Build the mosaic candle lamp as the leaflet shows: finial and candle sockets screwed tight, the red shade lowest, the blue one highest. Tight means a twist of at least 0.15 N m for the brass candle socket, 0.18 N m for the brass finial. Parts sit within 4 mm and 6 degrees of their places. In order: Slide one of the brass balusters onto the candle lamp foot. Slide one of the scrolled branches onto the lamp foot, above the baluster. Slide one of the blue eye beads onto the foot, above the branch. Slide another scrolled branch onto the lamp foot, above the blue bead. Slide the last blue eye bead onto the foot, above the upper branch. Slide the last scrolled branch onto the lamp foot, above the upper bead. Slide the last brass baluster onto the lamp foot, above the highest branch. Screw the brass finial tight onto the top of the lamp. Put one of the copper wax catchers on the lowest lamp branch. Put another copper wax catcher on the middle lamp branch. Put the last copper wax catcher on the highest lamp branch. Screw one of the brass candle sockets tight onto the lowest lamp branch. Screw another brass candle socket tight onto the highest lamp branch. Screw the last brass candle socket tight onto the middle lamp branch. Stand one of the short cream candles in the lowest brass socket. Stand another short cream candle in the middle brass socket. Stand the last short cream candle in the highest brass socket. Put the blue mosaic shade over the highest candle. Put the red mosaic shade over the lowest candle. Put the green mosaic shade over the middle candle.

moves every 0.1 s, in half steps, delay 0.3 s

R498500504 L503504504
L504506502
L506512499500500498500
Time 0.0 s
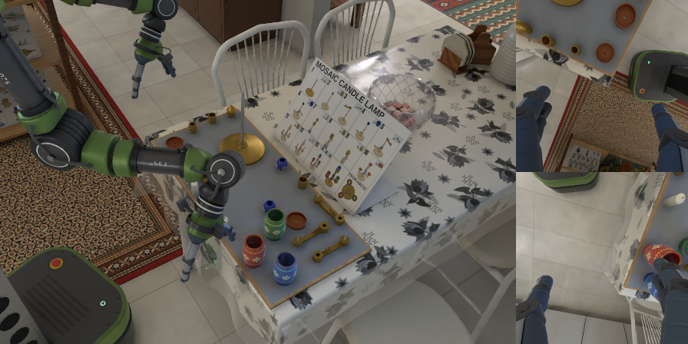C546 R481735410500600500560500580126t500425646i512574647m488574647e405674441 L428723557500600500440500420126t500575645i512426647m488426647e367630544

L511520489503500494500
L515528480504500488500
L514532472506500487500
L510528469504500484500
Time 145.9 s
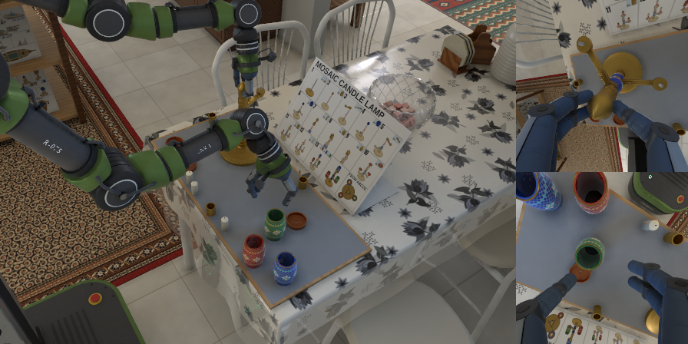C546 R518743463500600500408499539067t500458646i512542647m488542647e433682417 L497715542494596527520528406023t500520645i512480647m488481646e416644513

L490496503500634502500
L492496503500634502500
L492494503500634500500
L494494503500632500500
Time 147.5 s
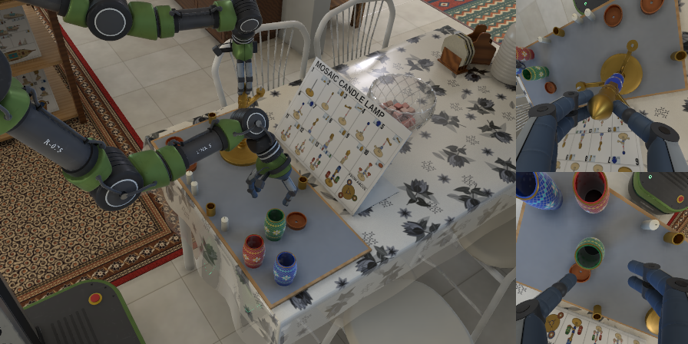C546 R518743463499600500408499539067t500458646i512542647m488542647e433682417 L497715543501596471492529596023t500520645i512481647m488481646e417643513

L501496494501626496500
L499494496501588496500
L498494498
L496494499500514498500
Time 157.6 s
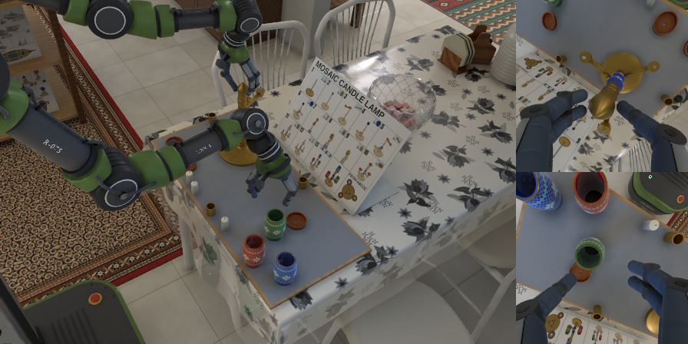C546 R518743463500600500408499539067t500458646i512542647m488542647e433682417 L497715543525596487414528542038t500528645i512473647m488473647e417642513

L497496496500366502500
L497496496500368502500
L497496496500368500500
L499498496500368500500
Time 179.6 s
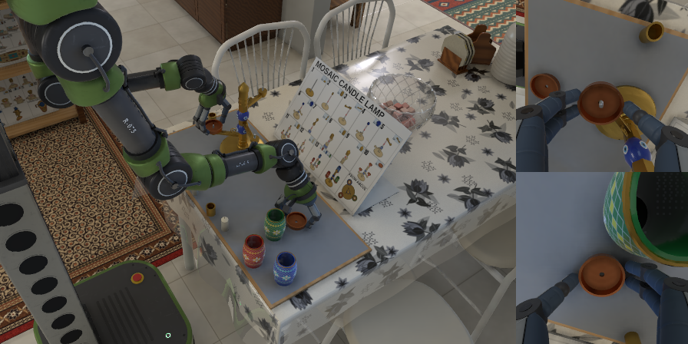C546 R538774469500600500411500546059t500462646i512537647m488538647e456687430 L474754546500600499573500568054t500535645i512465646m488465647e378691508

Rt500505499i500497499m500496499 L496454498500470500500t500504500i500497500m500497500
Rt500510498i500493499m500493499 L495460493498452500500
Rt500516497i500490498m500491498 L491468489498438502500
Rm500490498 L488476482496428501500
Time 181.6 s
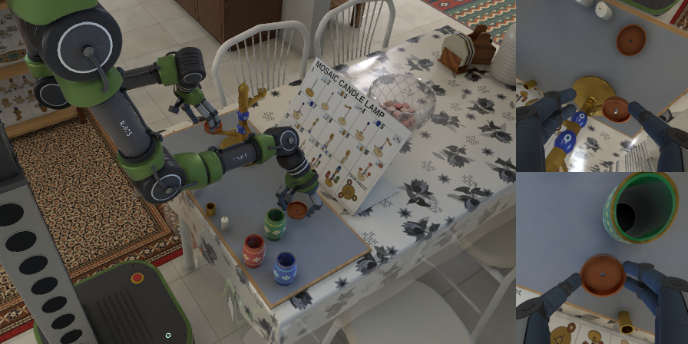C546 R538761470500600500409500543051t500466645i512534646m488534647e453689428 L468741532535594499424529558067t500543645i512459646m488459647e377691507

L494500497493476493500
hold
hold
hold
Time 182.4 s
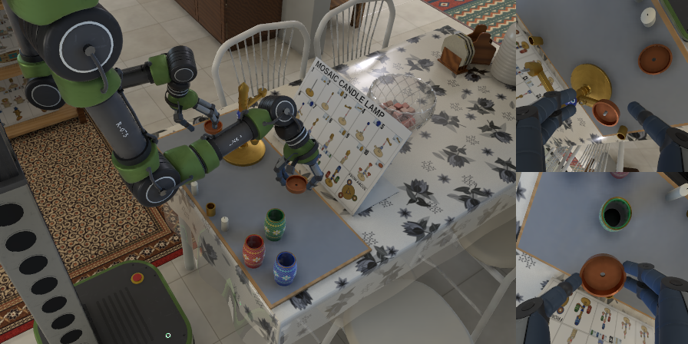C546 R536741474500600500406500533051t500466645i512534646m488534647e450689427 L467742531546588507412545518067t500543645i512459646m488459647e372691507

R445454600500478502500 L484512496472428496500
R442472607500478502500 L484514496472428500500
R440488609500478502500 L485514494471428504500
R441498611500478500500 L483516492473428509500
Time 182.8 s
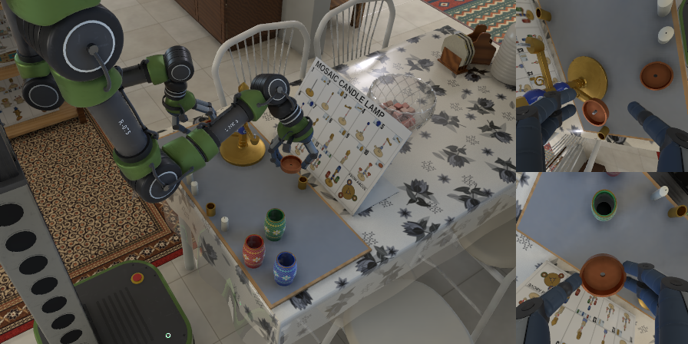C546 R530729484501600500403501522051t500466645i512534646m488534647e451689430 L465743530547587512415549481067t500543645i512459646m488459647e370691506

R440506609502480500500 L483516492472428511500
R442512609502480500500 L483518490472428515500
R445520602502482500500 L483520490472430517500
R450526588502486500500 L483520488474430517500
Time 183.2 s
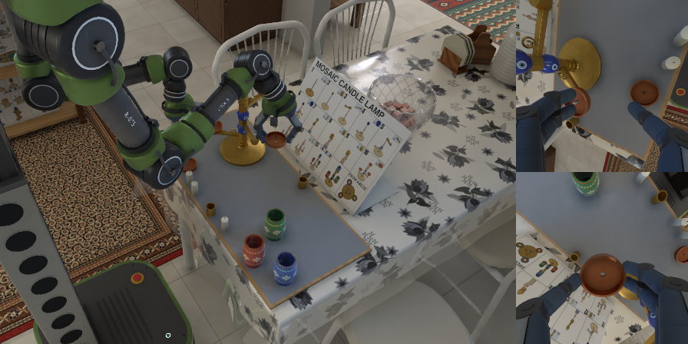C546 R520725504500600499400500509051t500466645i512534646m488534647e451687438 L463746529539591517432541438067t500543645i512459646m488459647e370691506

R461530568502490500500 L483522488476428517500
R474528547502492500500 L484522486478428517500
R485518524 L484524486480426518500
L486524484482426514500
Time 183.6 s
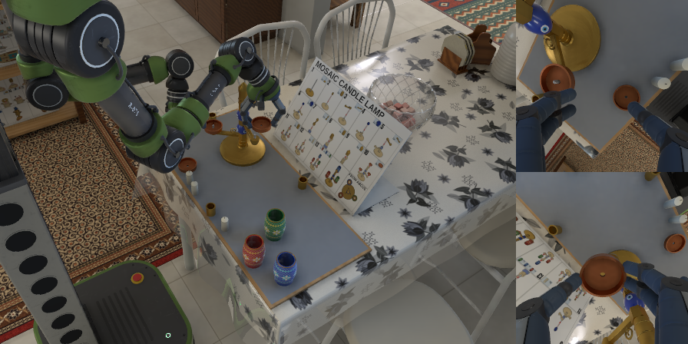C546 R510729522500600500400500498051t500466645i512534646m488534647e451684447 L460750528523596515464523410067t500543645i512459646m488459647e372691506

R498500500500500500500 L488526484486424512500
L490526485487424508500
L492528487489424507500
L491528489492426503500
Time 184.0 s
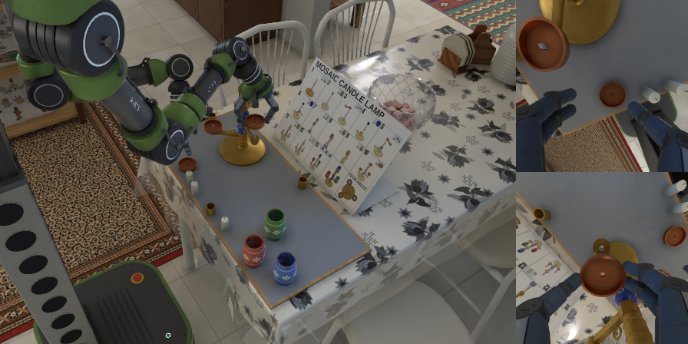C546 R506733529500600500400500495051t500466645i512534646m488534647e451683450 L457754526507599509506508401067t500543645i512459646m488459647e371691506

L491526489494430501500
L493522491494438497500
L495520493496448498500
L497516496499460496500
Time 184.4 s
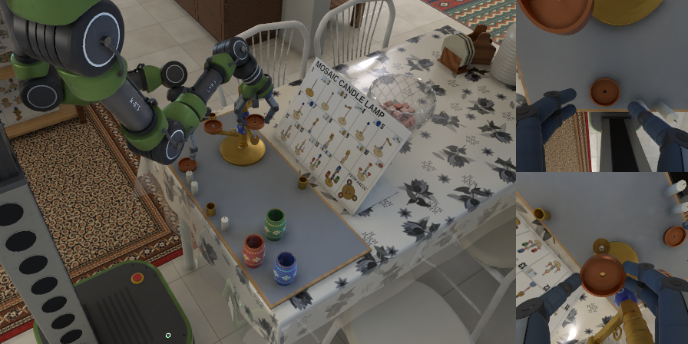C546 R507733529500600500400500495051t500466645i512534646m488534647e451683450 L455759523499600503550503414067t500543645i512459646m488459647e367691504

L499510496500474498500
hold
L500500498
hold
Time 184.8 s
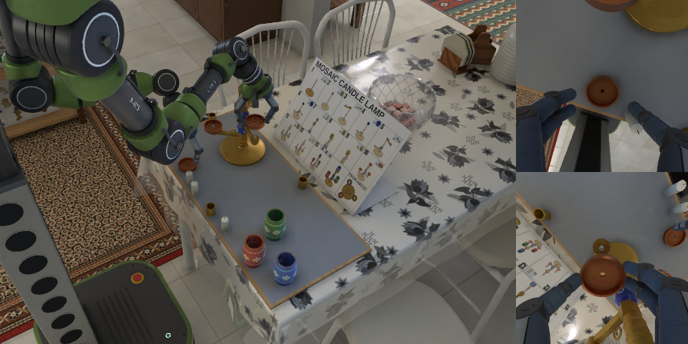C546 R507733529500600500400500495051t500466645i512534646m488534647e451683450 L454763522499600500576500436067t500543645i512459646m488459647e362691502

hold
R498500484502500500500 L498512498
R498502467504500502500 L499526496
R499506458 L499536496500502500500
R499508458 L500540498
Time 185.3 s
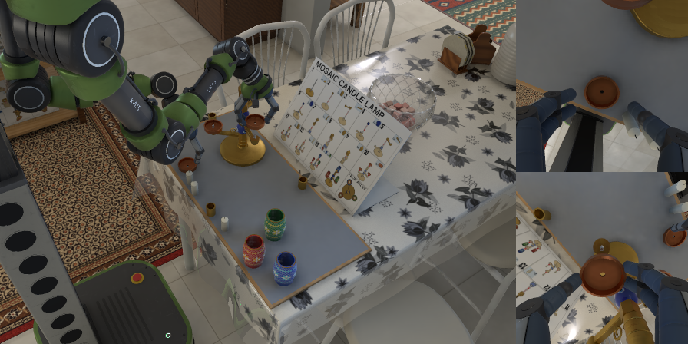C546 R507733529500600500400500495051t500466645i512534646m488534647e451683450 L454764522500600500580500440067t500543645i512459646m488459647e361691502

R500510470502500502500 L500538498
R500510484 L500532500
R499510496 L498520498
R498512498
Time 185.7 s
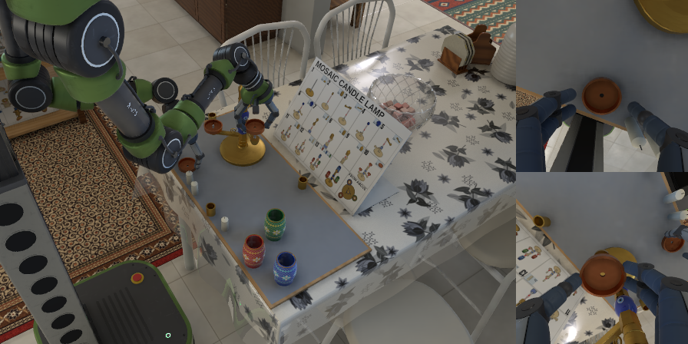C546 R507734523499600502400499495051t500466645i512534646m488534647e450685445 L454770522500600500579500439067t500543645i512459646m488459647e362691503

R498512498
R498512498
R498512498
R498512498
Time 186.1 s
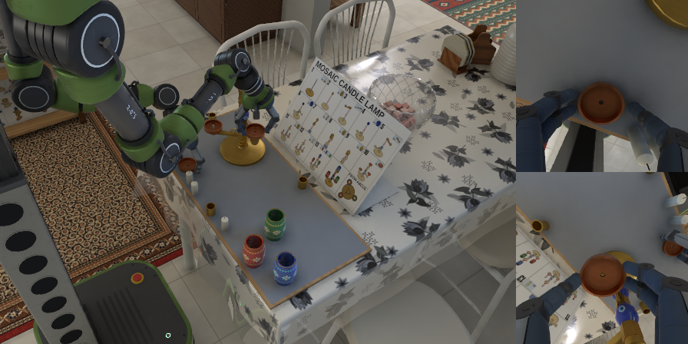C546 R507736521498600502400498495051t500466645i512534646m488534647e449686443 L454774522500600500579500439067t500543645i512459646m488459647e364691503

R498512498
R498512500
R498510500
hold
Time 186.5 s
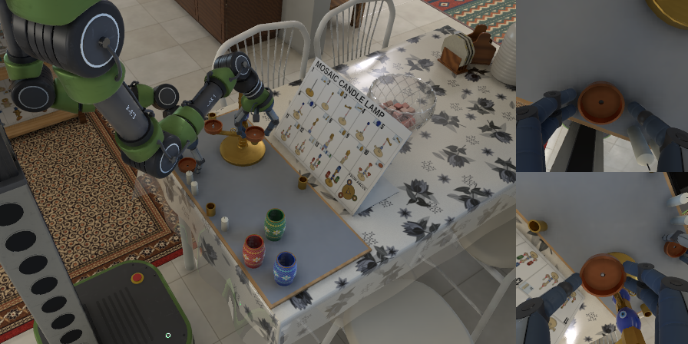C546 R507738521498600502400498495051t500466645i512534646m488534647e449686443 L454774522500600500579500439067t500543645i512459646m488459647e364691503

hold
hold
Rt500506499i500494499m500494499 Lt500495500i500505500m500505500
Rt500501500i500499500m500499500
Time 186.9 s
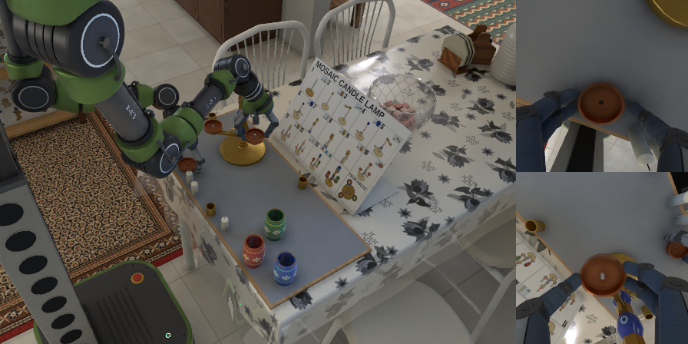C546 R507740521498600502400498495051t500466645i512534646m488534647e449686443 L454774522500600500579500439067t500543645i512459646m488459647e364691503

Rt500498500i500502500m500502500 Lt500495500i500505500m500505500
R500496498t500497500i500503500m500503500 Lt500495500i500505500m500505500
R500480498t500496500i500504500m500504500 Lt500495500i500505500m500505500
R501462496t500494500i500506500m500506500 Lt500495500i500505500m500505500
R507452495500496500500 Lt500501500i500499500m500505500
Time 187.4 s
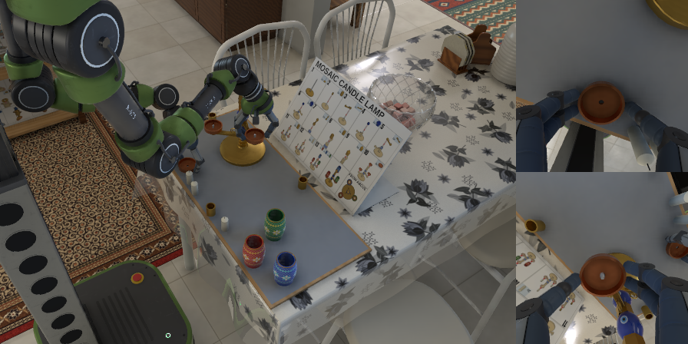C546 R507740521498600502400498495054t500464645i512536646m488535647e449686443 L454774522500600500579500439058t500538645i512463646m488463647e364691503

R519454490498494500500i500502500m500503500 Lt500497500i500502500m500502500
R545474480496488501500 Lt500492499i500506499m500505499
R573496469494482503500 L500496500t500486497i500510498m500508498
R598508462491474505500 L500480500t500486497i500510498m500510498
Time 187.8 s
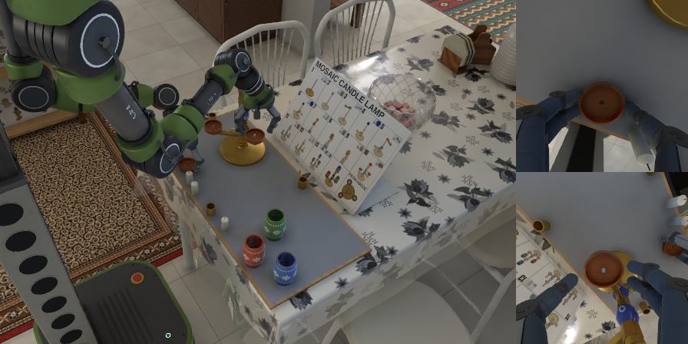C546 R508734521498600502400498494065t500459645i512541646m488541647e449686443 L454774522500600500579500439054t500537645i512465647m488467647e364691503

R610510458489470505500 L500458500t500486497i500511498m500511498
R610522458490466503500 L500436498i500512498
R602540459490464503500 L498420498
R585566465488464502500 L500400498500502500500
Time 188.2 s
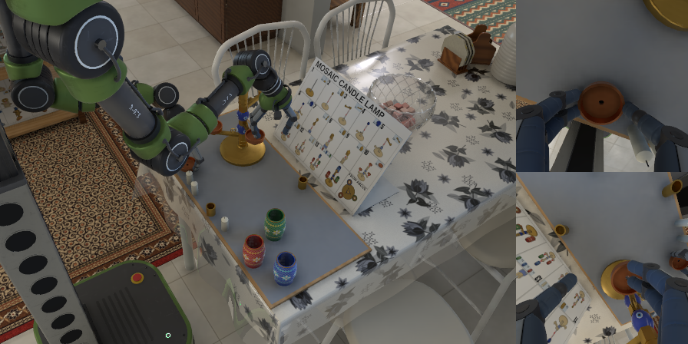C546 R521733516496600497402495482066t500458645i512541646m488541647e454684444 L454772522500600500579500439051t500534645i512465646m488467647e364691503

R566588472488466500500 L500384500
R545598482490470501500 L502372500500504500500
R530598488492476499500 L502368500
R517580492494482499500 L502366500500504500500
